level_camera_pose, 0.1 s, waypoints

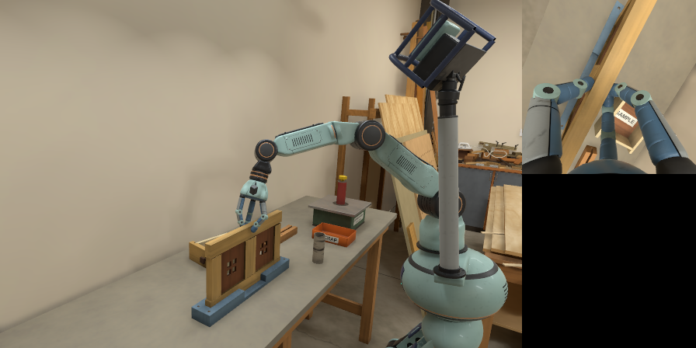R -36 400 1061, -23 92 -31, -83 -2 56, 11, tips 0 -31 145, 5 1 146, -5 1 146. Base. Camera 617, 1 21 98, 100 -3 0
R491600515477592469417498556011t500500500i500500500m500500500 B500500500

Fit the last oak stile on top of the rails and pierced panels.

R491602515477592469418499557032t500529487i465482465m535482466
